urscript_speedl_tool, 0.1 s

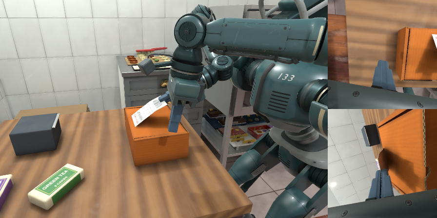R 0 240 601, -88 42 -23, 40 91 11, 0. L 23 237 430, -17 99 -2, -8 0 100, 0. Base. Camera 385, 0 41 91, 100 0 0

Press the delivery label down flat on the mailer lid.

speedl(in_tool([0.001, 0.070, 0.003, 0.00, 0.00, 0.00]), a=5) # right
rq_move(252) # right
speedl(in_tool([0.114, 0.231, 0.067, 0.02, -0.01, -0.04]), a=5) # left
rq_move(255) # left
set_base([0.000, 0.000, 0.00])
